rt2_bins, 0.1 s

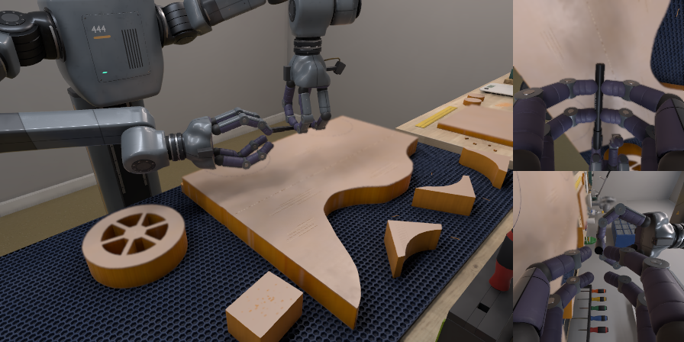R 630 112 169, 41 91 -1, 0 1 100, 16, tips 22 -18 176, 22 17 176, -22 18 175, -22 -17 176. L 657 222 160, 0 0 -100, 91 -41 0, 3, tips 22 12 154, 22 -11 155, -22 -11 155, -22 11 155. Camera 1157 -336 456, -68 55 -48, 64 77 -3

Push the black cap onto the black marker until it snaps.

0 129 130 128 128 128 128 222 128 128 128 128 128 128 128 128 128 128 128 128 128 128 128 128 128 128 255 128 128 128 128 128 128 128 128 128 128 128 128
